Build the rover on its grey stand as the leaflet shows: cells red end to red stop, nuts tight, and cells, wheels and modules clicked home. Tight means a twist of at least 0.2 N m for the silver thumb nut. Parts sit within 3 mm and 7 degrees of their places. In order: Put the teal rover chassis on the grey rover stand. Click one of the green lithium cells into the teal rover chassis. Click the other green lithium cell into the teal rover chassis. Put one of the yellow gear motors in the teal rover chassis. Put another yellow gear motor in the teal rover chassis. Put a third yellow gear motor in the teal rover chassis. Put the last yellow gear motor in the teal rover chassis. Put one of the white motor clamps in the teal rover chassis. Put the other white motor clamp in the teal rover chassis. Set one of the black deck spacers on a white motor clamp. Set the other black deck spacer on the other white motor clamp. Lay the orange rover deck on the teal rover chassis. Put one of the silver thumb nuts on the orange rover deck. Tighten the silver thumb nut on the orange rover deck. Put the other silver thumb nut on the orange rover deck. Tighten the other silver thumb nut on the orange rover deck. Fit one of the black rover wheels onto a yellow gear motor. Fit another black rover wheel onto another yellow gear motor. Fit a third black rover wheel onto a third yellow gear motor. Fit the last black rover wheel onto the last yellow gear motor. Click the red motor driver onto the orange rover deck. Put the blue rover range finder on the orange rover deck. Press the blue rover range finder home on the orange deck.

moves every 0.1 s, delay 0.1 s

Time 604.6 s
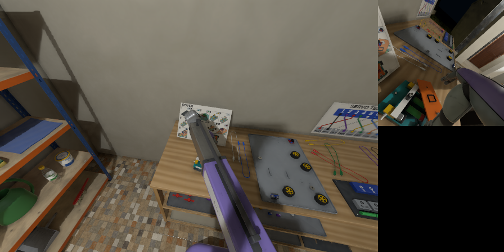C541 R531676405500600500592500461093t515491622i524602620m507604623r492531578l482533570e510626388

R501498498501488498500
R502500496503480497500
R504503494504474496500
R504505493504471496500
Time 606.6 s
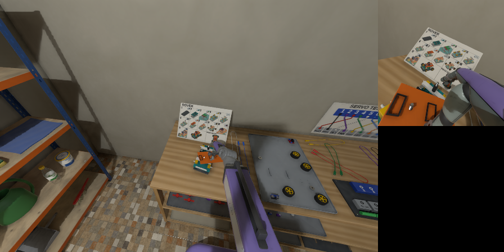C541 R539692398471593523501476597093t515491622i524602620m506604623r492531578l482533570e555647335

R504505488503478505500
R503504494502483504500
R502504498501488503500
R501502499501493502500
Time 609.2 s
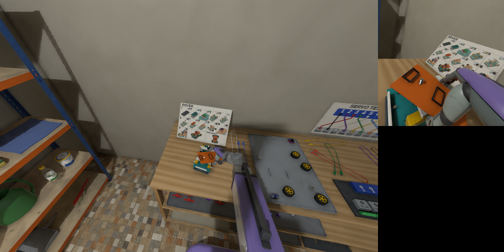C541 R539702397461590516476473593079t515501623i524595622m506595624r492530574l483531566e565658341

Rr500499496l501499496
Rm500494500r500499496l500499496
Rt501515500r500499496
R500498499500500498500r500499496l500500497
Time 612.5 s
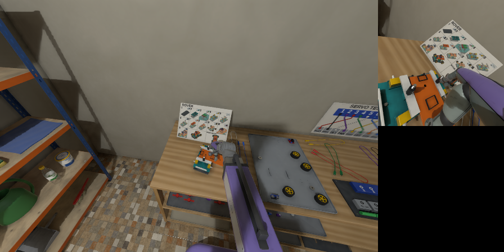C541 R542693398497600505493495600092t515494622i524600620m506601623r492531578l482532570e548641343

R512503501497528501500
R511503501497526501500
R510505501498522500500
R507509501498516500500
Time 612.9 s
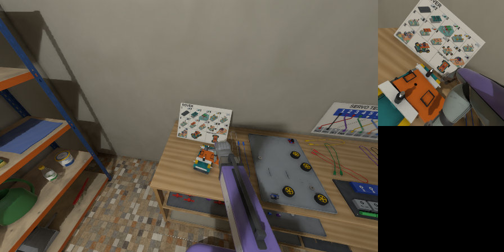C541 R547695398496600502530499595093t515492622i524602620m506604623r492531578l482532570e544642345

R504508500499510500500
hold
hold
R501499499
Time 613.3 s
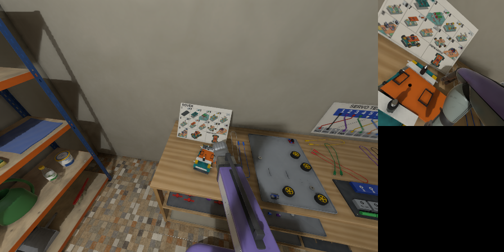C541 R548698398496600501541500591093t515492622i524602620m506604623r492531578l482532570e543643346

hold
hold
R500509499499501499500
R500519498499502497500
R500523498
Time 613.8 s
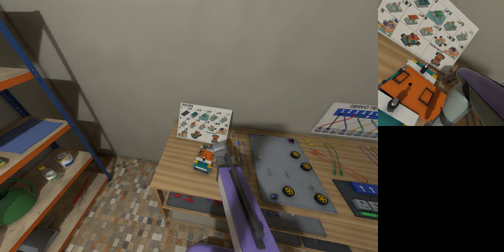C541 R548701398498600501542500591093t515492622i524602620m506604623r492531578l482532570e542646346

R500520499
R500512499
hold
hold
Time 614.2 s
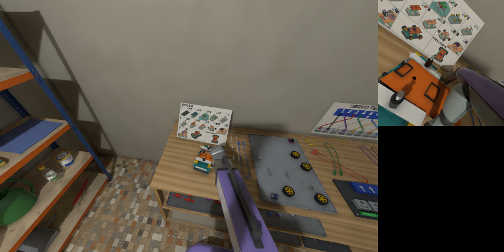C541 R548707398499600501543500590093t515492622i524602620m506604623r492531578l482532570e541651347

Rt500502500i500498501m500499500
Rt500505500i500495501m500495500
Rt500508500i500493502m500492500
Rt500510500i500491502m500490500
Rt500505500m500490500
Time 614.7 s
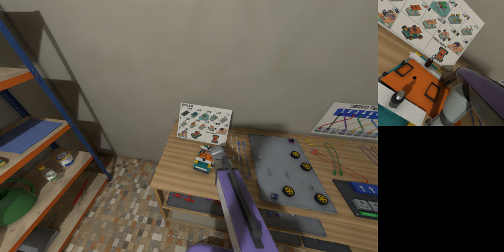C541 R548707398499600500543500590082t515499622i524596621m506596623r492531578l482532570e541651347

Rt500499500i500504499m500495500
Rt500505501i500490502m500499500r500500499
Rt500512501i499486502m500498500r500499497l501500498
Rt501519500i499485502m500494500r500499496l501499496
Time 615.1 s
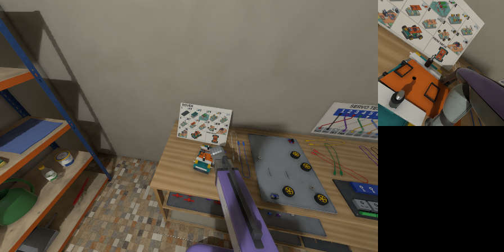C541 R548707398499600500543500590081t515498622i524593622m506594623r492531578l482532569e541651347

Rt501520500i499488501r500499496l502499496
Rr500499496l502499496
Rt502518500r500499496l501500496
Rr500499496l501499496
Rr500499496l501499496
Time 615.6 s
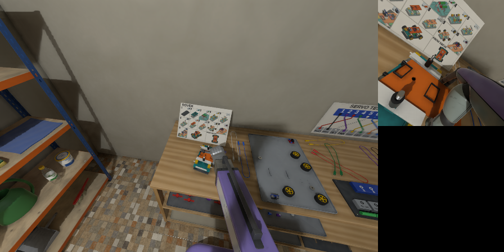C541 R548707398499600500543500590079t515499622i524593622m506593623r492529572l484531563e541651347

Rr500499496l500500497
Rr500499496l500500498
R501496500r500499496l500500498
R502491501
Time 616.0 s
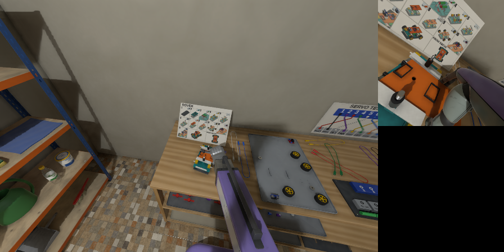C541 R548707398499600500543500590079t515499622i524593622m506593623r492528568l484530559e541651347

R502485501r500500497l500501499
R501480500
R501478499
R501477499r500501498
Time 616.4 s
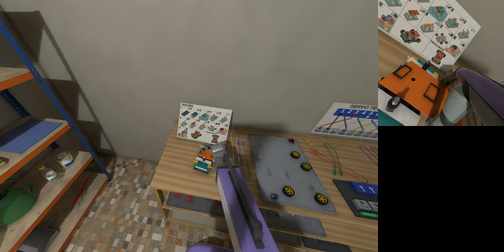C541 R548700398499600500543500590079t515499622i524593622m506593623r492528566l483531557e541645347

R501478500
R500479500
R500484499
R501491499
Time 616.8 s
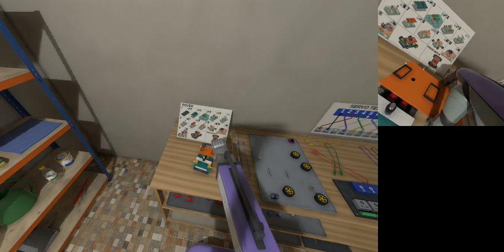C541 R548692398499600500543500590079t515499622i524593622m506593623r492529565l483531557e541639346

hold
hold
hold
hold
R499499501500494500500
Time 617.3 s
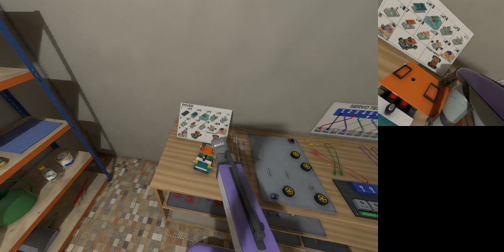C541 R548692398499600500543500590079t515499622i524593622m506593623r492529565l483531557e541638346

R496498503500488500500
R494498505500480501500
R493499506500474502500
R492499507500470502500
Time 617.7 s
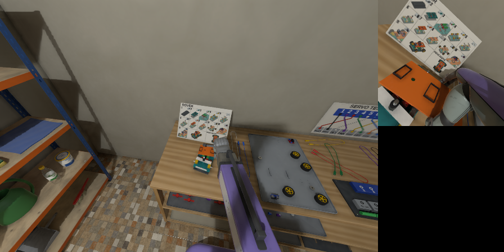C541 R546691400499600500519501598079t515499622i524593622m506593623r492529565l483531557e545638348

R491499508501468502500
R491498508501468502500
R490498508500467502500
R490498508500468502500
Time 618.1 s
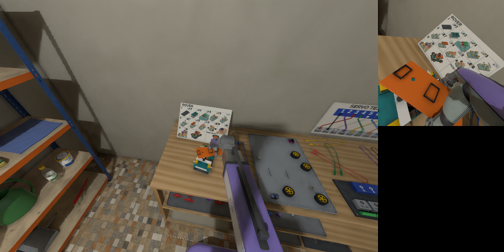C541 R541691404498600499474501597079t515499622i524593622m506593623r492529565l483531557e552638354

R490499508500468502500
R491499508499467502500
R490498509499467502500
R491498509499469502500
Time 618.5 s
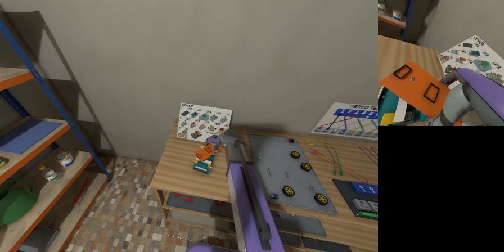C541 R537691407497600497434501575079t515499622i524593622m506593623r492529565l483531557e557638365

R491498508499471502500
R493498506499475502500
R494498504499480501500
R496498503499485501500
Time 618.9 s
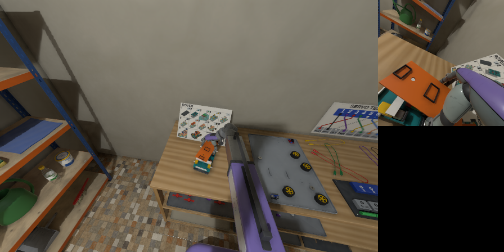C541 R534691410497600495412500548079t515499622i524593622m506593623r492529565l483531557e559639378

R497499502499490501500
hold
hold
R501498499500500500500
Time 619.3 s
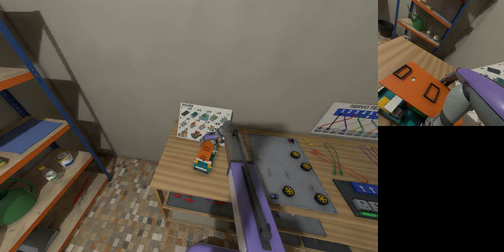C541 R533691411497600494408500540079t515499622i524593622m506593623r492529565l483531557e559639381

hold
hold
hold
R500502498500499500500
R500504498
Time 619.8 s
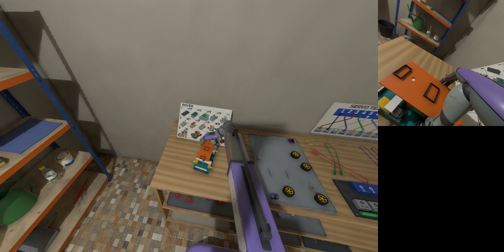C541 R533691411497600494408500539079t515499622i524593622m506593623r492529565l483531557e559639381

R500505498
R501504499
R501502499
R501501499
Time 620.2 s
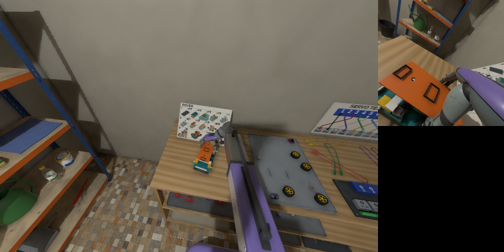C541 R533694411497600494408500539079t515499622i524593622m506593623r492529565l483531557e559641381

hold
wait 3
R501500499
R501501499
R501501498
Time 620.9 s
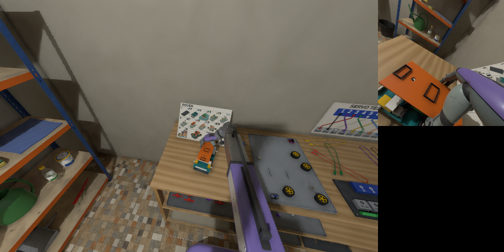C541 R533694411497600494408500539079t515499622i524593622m506593623r492529565l483531557e559642381

R500502498
R500503499
R501503499
R501504499
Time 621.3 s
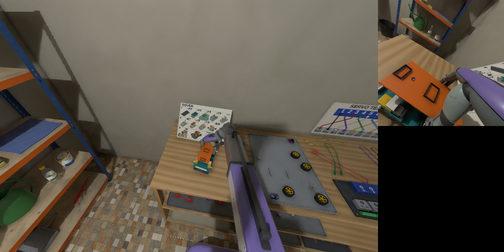C541 R533696411497600494408500539079t515499622i524593622m506593623r492529565l483531557e559643381

R501504499
R500504499
R500503499
R501503499
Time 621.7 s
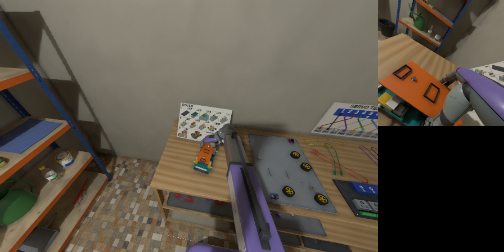C541 R533698410497600493408500539079t515499622i524593622m506593623r492529565l483531557e559645381

R501502499
R501501499
hold
hold
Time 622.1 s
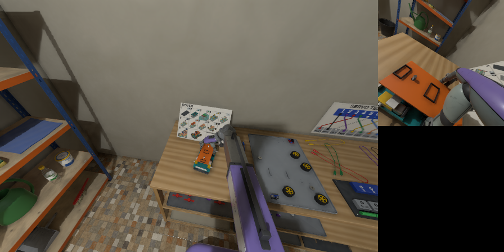C541 R533699410497600494408500539079t515499622i524593622m506593623r492529565l483531557e559645381

R500500499t501513500i499491501m500496500r500500498
Rt500504500i500497500m500499500r500500499
R501499499t500499500i500501500m500501500r500500501
Rr500500501
Rt500499500m500501500
Rt500499500i499500500m500501500r500500499
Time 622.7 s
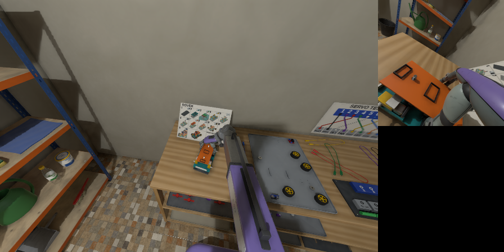C541 R533699410497600494408500539083t515498622i524596621m506595623r493529566l483531557e559645381

Rt500497500i500502499m500503500
Rt500492500i500506498m500506500r500500503l500500503
Ri500509497m500508500r499501506l500499505
Rt500496500i500506498l499501509
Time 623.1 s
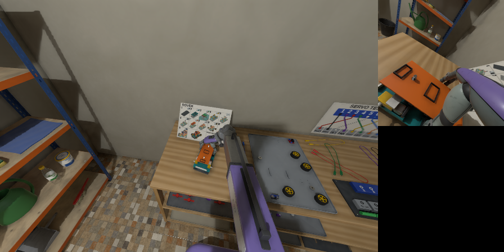C541 R533699410497600494408500539093t515490622i524601620m507601623r492529569l483531560e559645381

Ri500502500l499501506
Rt500501500r500501503l500501504
Rr500501503l500501502
Rt500501500r500501503l500501502
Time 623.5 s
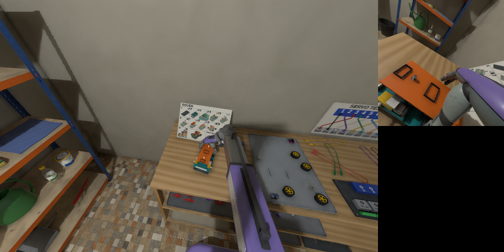C541 R533699410497600494408500539093t515491622i524603619m507604623r492531575l482532566e559645381

Rr499501503l500501502
Rr499501503l500501502
R500497499t500501500i500499501m500498500l500500504
R500487499t500505500i500496502m500495500r500500501
R501474499500502499500t500508500i500493502m500492500
R507462499501509499500t500510500i500491503m500490500
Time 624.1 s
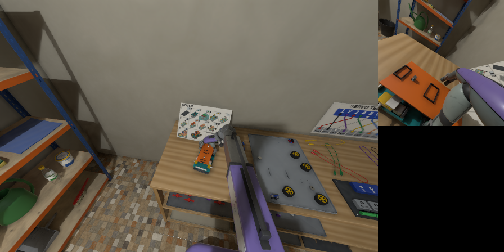C541 R533696411498600494408500539091t515494622i524601620m507600623r491532578l481532570e559641381

R517458498501518500500t500510500i500490502m500489500
R537471497501524500500t500511500i500491502m500489500
R555489497501528500500t500510500i500491501m500489500
R566503497501528499500t500508500i500490501m500489500
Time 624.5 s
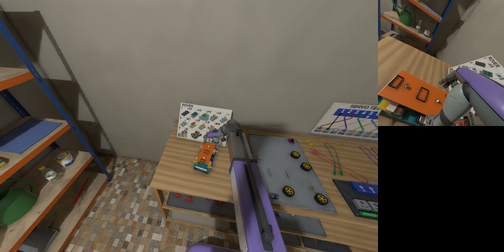C541 R543683410497600495421500561066t515507622i524589623m506586623r491531578l481532570e568632372

R567509496501527499500t500506500i500489500m500493500
R568512496501527499500t500506500i500491500m500495500
R568513496501526498500t500506500m500496500
R567513497501525498500t500506500i500500499
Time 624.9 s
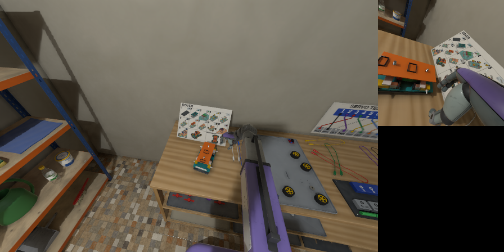C541 R570687409496600498450500587046t515516622i524576623m506577623r491531578l481532571e584635363

R566513497500525498500t500500499i500499500
R567515497500525498500t500500499
R567515497500525498500t500498500i500499500
R566516497501525498500t500504499i499497499m500497499r500500498l501500499
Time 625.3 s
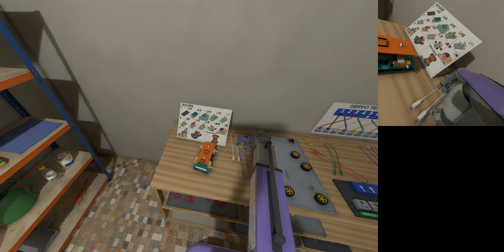C541 R597693408497600499483500598042t515518622i524575623m506575623r491531578l481532571e599640358

R565517497501525498500t500502500i500499500m500500499r500500499l501500500
R562520497500525498500t500502500m500501500
R556521497500524498500
R543523498500520498500i500501500
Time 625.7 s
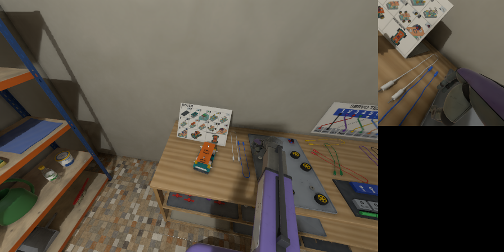C541 R622700407498600500517500599039t515520622i524574623m506575622r491532578l482532570e611647357

R532524498500516498500
R517521499499510498500
R507517499499506498500
R501509499
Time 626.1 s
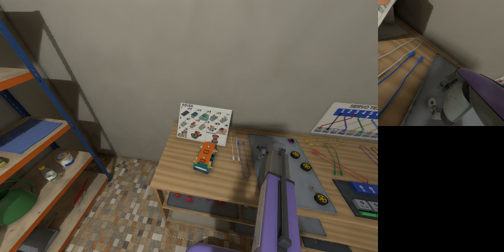C541 R633709407499600500536500593039t515520622i524575623m506575623r491532578l482532570e614654358

hold
hold
hold
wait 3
R499500500
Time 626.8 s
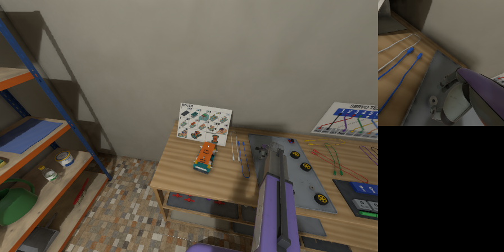C541 R633710407500600500537500593039t515520622i524575623m506575623r491532578l482532570e614654358

hold
hold
hold
R500508498
R500516498
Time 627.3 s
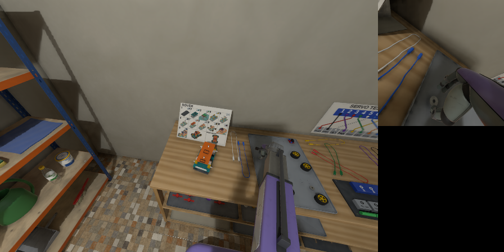C541 R633711407500600500537500593039t515520622i524575623m506575623r491532578l482532570e614656358

R501519498
R501515499
R500509499
hold
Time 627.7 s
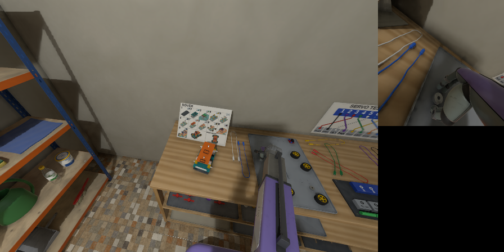C541 R633718406500600500537500593039t515520622i524575623m506575623r491532578l482532570e614661358

hold
Rt500503500i500496500m500497500
Rt500506500i500492500m500493500
Rt500510500i500490500m500490500
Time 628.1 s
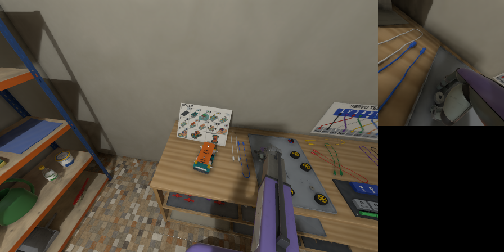C541 R633718406500600500537500593034t515522622i524571623m506572623r491532578l482532570e614661358

Rt500511500i500491499m500489500
Rt500510500m500495500
Rt500499500i500499500m500499500
Rt500505498i499498500m500497498r500499499
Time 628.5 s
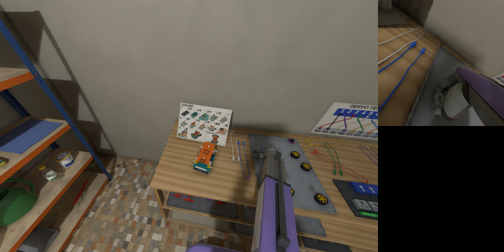C541 R633718407500600500537500593021t515529622i524563623m507565623r491532578l482532570e614661358

Rt501510496i499495499m499494497r500499496l501499497
Rt501514495i499493498m499493497l502499496
Rr500499496
Rt501513496i499494499m500492498r500499496l502500496
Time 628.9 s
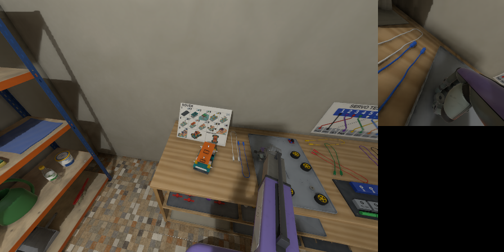C541 R633718406500600500537500593018t515530621i524562622m506564622r491531575l483531566e614661358

Rr500499496l501499496
Rr500499496l501499496
Rm500492497r500499496l501499496
Rr500499496l501500497
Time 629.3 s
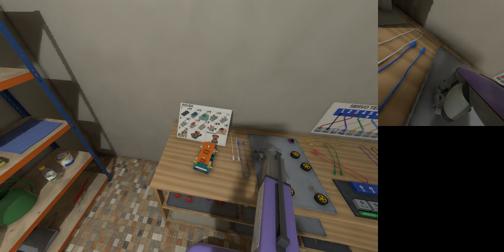C541 R633718407500600500537500593018t515530621i524561623m506564623r492529570l484530560e614661358

R498498499r500499496
R489489498500497500500r500499496l500501499
R477478497500493500500t500511497i499496499m500494498r500500496l500501499
R458474494501486500500t500509497i500497499m500495498r500500496l500501499
R443476491501481501500t500510497
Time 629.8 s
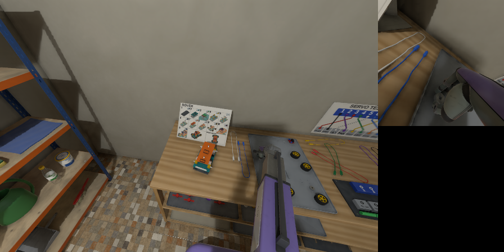C541 R626713406500600500531500595018t515529621i523561623m506564623r492528566l483531558e608656356

R435477490500479501500t501512496i499496499m500493497r500500497
R432477490500478501500t501513496i499495499m500492497
R433478491500477501500i499494499
R432477490500477501500t501513496r500501498
